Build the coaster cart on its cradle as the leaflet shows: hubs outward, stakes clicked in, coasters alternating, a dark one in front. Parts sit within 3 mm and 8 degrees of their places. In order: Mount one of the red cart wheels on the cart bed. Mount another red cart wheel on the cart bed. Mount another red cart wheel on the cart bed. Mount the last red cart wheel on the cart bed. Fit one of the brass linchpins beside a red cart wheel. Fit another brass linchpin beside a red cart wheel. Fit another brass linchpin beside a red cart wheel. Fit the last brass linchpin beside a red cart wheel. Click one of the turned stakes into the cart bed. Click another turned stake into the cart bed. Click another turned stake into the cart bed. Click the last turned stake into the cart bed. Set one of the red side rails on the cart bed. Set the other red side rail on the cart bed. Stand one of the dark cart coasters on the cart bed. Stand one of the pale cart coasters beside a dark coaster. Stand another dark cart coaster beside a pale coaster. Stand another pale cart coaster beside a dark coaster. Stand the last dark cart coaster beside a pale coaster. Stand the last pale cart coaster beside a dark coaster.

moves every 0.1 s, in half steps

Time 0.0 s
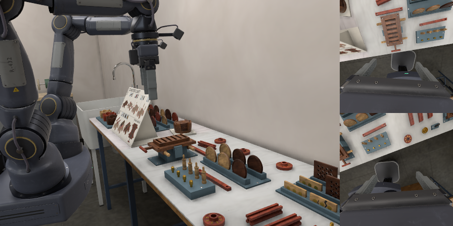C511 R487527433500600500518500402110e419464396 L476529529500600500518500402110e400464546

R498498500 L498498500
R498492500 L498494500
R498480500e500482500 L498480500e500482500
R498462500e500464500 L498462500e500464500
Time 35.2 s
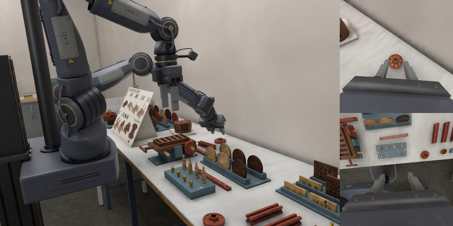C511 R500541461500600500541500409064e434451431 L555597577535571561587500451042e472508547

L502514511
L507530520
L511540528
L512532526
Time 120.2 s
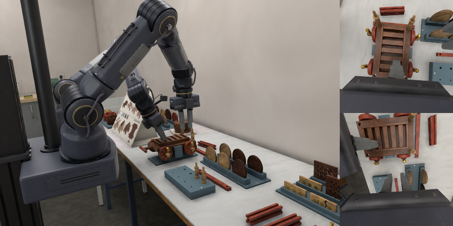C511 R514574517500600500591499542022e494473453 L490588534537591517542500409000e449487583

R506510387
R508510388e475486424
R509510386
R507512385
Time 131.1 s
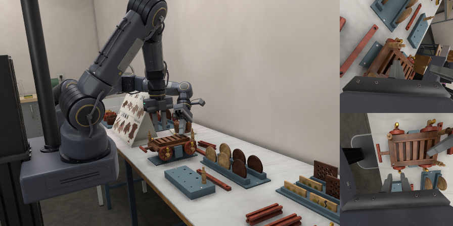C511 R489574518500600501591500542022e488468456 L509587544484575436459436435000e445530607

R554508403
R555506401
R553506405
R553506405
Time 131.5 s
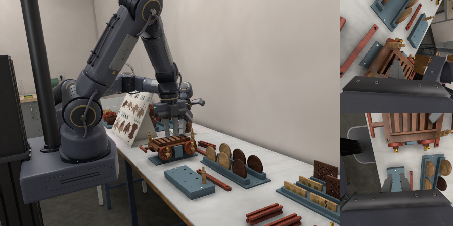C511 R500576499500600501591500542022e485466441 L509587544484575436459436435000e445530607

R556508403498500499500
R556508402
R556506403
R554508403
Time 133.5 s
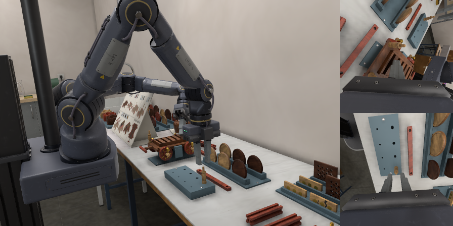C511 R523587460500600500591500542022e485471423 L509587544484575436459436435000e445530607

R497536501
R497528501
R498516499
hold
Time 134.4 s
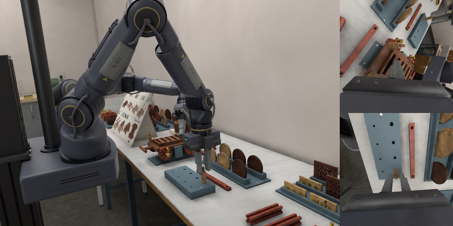C511 R523594460500600500591500542013e489475424 L509587544484575436459436435000e445530607

hold
hold
hold
R498486499
R498466499
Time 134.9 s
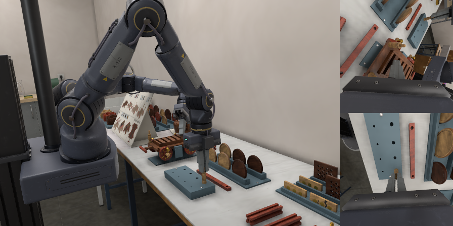C511 R523594460500600500591500542005e489474424 L509587544484575436459436435000e445530607

R493442508
R485424522
R470426544
R455448568
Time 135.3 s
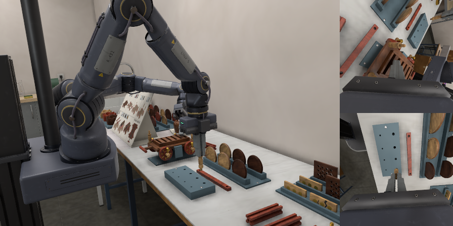C511 R520580465500600500591500542005e480467424 L509587544484575436459436435000e445530607

R445466584
R441470593
R442472591
R443478589
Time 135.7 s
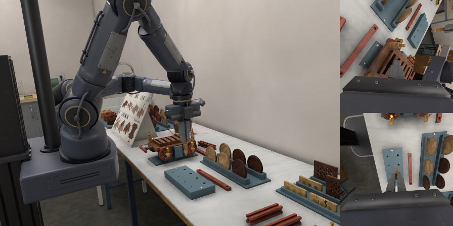C511 R509574483500600499591500542005e479464431 L509587544484575436459436435000e445530607

R441482593
R442486591
R441492593e526510555
R439496593e530514563
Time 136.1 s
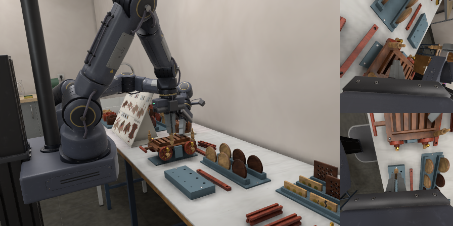C511 R497571502500600499591500542005e483464442 L509587544484575436459436435000e445530607

R440504591
R443514589
R453528574
R470538546
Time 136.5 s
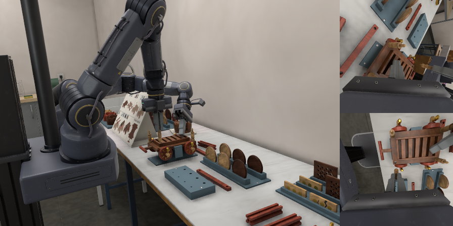C511 R485574520500600499591500542005e488468458 L509587544484575436459436435000e445530607

R487534518
hold
hold
R499498497
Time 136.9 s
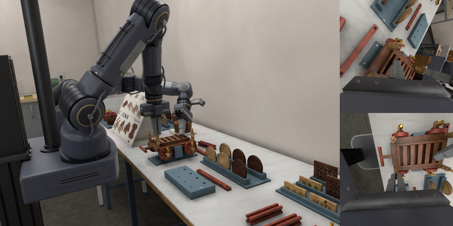C511 R484578522500600500591500542005e490470462 L509587544484575436459436435000e445530607

hold
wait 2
R500506500
R500512500
R498514499
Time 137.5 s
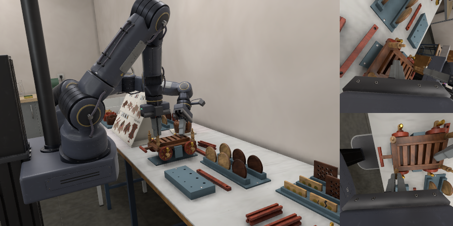C511 R484579522500600500591500542005e490470463 L509587544484575436459436435000e445530607

R499512497
R499514497
R499516497
R498516499
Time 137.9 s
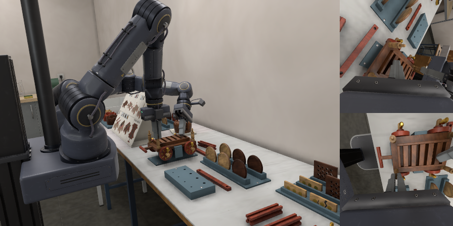C511 R484583522500600500591500542005e491472465 L509587544484575436459436435000e445530607

R498516499
R498520499
R500522500
R500522500
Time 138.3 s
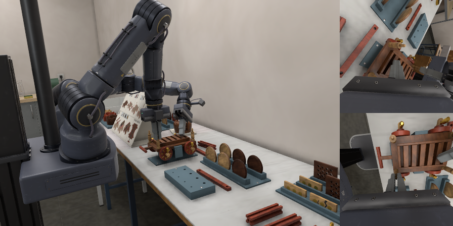C511 R484583522500600500591500542005e491472465 L509587544484576436459436435000e445530607

R501520498
R501512498
R499504497
R498498499
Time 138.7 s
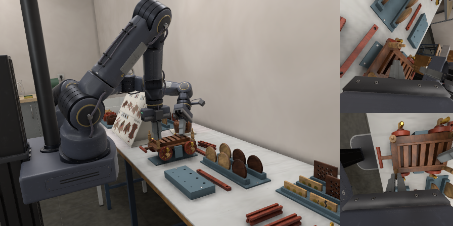C511 R484583522500600500591500542005e491472465 L509587544484575436459436435000e445530607

R498494499
hold
R498494499
hold
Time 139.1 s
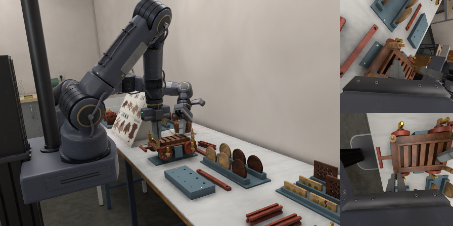C511 R484583522500600500591501542005e491472465 L509587544484575436459436435000e445530607

hold
hold
R501496498501500498519 L499506497501500498526
hold
hold
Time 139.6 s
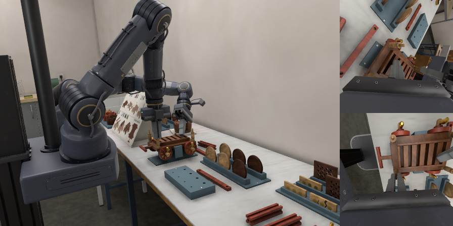C511 R484583522500600500591500542005e491472464 L509587544484575436459436435000e445530607

R498498499
hold
R502502501
R502498501 L508518514
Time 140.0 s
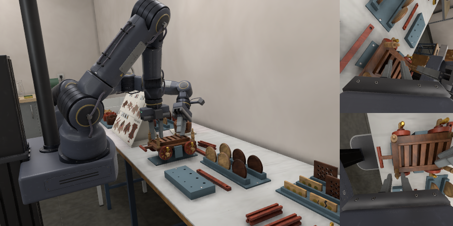C511 R483582522500600500591500542024e491471465 L508585542483574435459435436022e445530607

R502488501 L508496512
R503474499 L508470514506500496500
R510456491 L505448508509506493500
R517448477 L501440503514514490500
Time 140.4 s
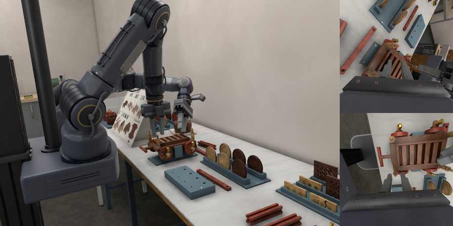C511 R485578522500600500591500542024e489469461 L509580545484576437458437435026e445525607

R539470455 L511462506519520488500
R560502437500498500500 L524488516522524487500
R574520428 L531508520524526488500
R575522426 L531516520525526486500
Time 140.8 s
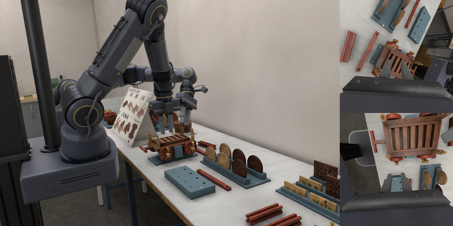C511 R496575511500600500590500543024e489468450 L513576547482586452442451435026e450518601

R572522429e515516450 L529520520523526485500
R572520429500498500500 L528522521523526485500
R573520427 L529526520525526486500
R573520427 L526528516525526486500
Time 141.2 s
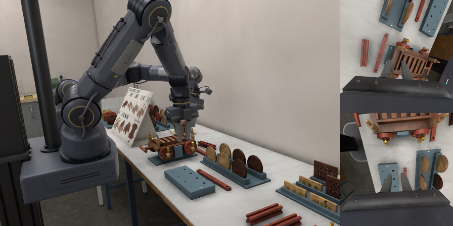C511 R511580496500600500590500544024e491471439 L520581552484594470426469440026e456517595

R573524427 L523530517525526486500e519508477
R571528431499498497500 L521532519523526485500e515508482
R566538437 L517534513523526485500e513502483
R558552443500498500500 L513538511523524485500e512502485
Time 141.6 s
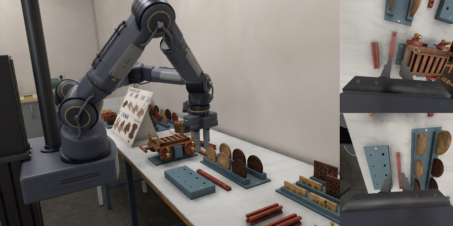C511 R526586482500600500590500544024e494476433 L525588555490599489414486452026e459517591

R536560462 L508544507516516491500
R515558482 L502550505508508497500
R503534497 L499534502
R499510502
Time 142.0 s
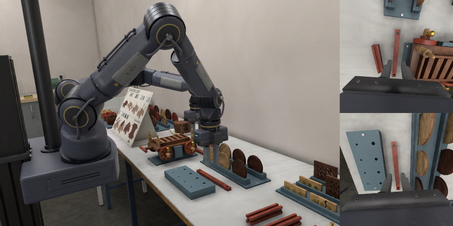C511 R532597477499600500589501545024e499483432 L526597556493600497410493458026e460520589

hold
hold
hold
hold
R498498499500500500508 L497520501
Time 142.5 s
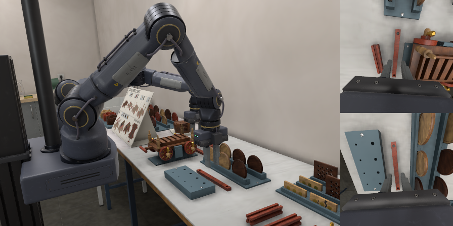C511 R532597477500600500589500545024e499483432 L526597556493600497410493458026e460520589

L497540501
L496554500
L497552501
L496544500501500498500
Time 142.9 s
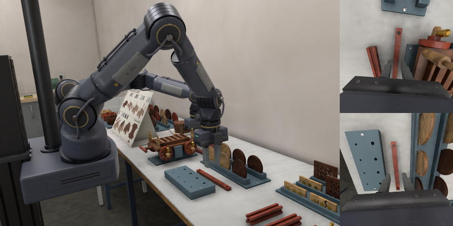C511 R532597477500600500589500545032e499483432 L526607556493600497410492458026e461525589

L498528499e502524501
L498514499
hold
hold
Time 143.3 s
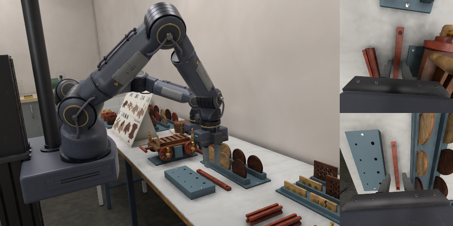C511 R532597477500600500589500545032e500482432 L526611556494600497410493458026e462528589

hold
L497498501500500500474
hold
hold
hold
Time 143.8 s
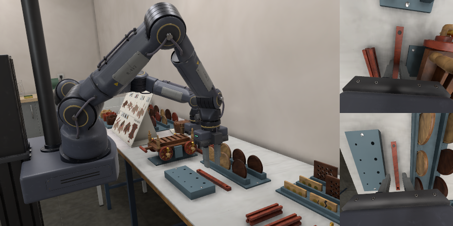C511 R532597477500600500589500545032e500482432 L526611556494600497410493458015e462528589

hold
hold
L498470499
L498442499
L498420499500492500500
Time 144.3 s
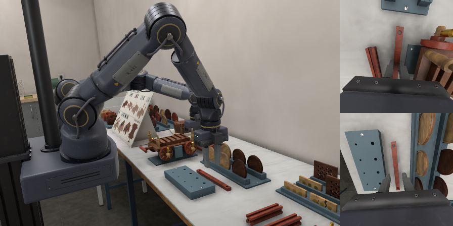C511 R532597477500600500589500545032e500482432 L526605556494600497410493458015e461524589

L497418501500482500500
L502424505500470500500e494464500
L504434506501464498500e494470500
L507442509503460499500e498474495
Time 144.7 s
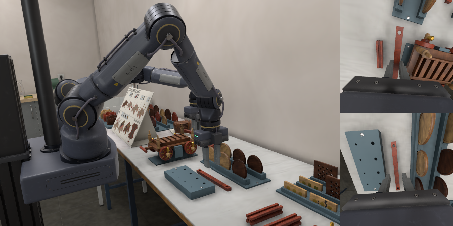C511 R532597477500600500589500545032e499483432 L527590557495600497419494442015e459516590

L511442511503460499500
L516444515502460501500
L513446516502460501500
L501446513503458499500
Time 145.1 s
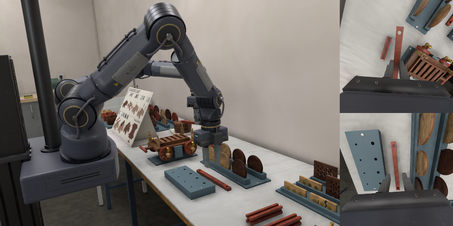C511 R532597477500600500589500545032e499482432 L530579559496600497439495421015e459510588

L486448510503460499500
L467460502501462498500
L452472497500460500500e467470526
L441484493502458501500e463472529
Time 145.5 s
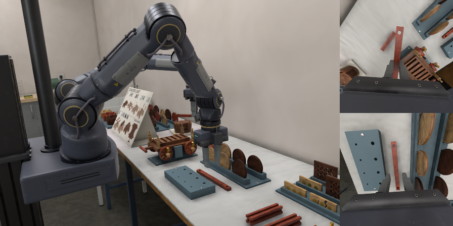C511 R532597477500600500589500545032e499483432 L524571560498600497464497407015e453502591

L440490488502460501500
L441496486501460498500
L443498487501460498500
L440500488502460501500
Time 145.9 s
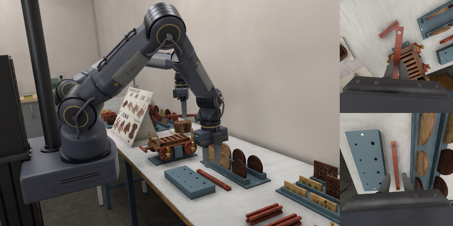C511 R532597477500600500589500545032e500482432 L513570557499600498492498400015e445495595

L438500487502458501500
L439502486502458501500e469472510
L441502486500460500500e469476508
L443508487500460500500e473476505
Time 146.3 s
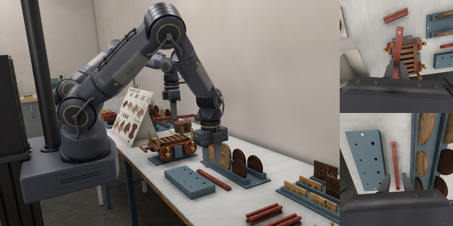C511 R532597477500600500589500545032e500482432 L501570555499600499521499402015e439489597

L447516488503462499500e476480502
L459526491503472499500e491492501
L474534495500484500500e501504503
L488524498
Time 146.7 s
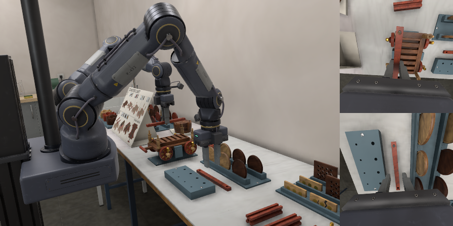C511 R532597477500600500589500545032e500482432 L493575553500600500541500409015e435486597

hold
hold
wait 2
L500500500500498500500
L500504500502498501500
